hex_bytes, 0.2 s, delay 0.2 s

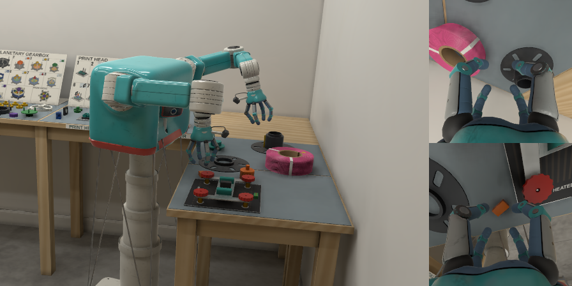R -7 544 1660, 7 100 3, -94 7 -34, 54, tips 0 -34 124, 33 0 123, 0 33 123, -33 0 123. L 220 458 1964, 29 95 -7, -88 30 38, 55, tips 0 34 123, 35 0 124, 0 -35 123, -35 0 123. Base. Camera 1471, 2 28 96, 100 -6 0

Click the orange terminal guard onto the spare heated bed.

8078008BD7C580A7F4B178008238047DF8008008007DF800814800800800800800800800800900800800800800800800800800800800800800800800800
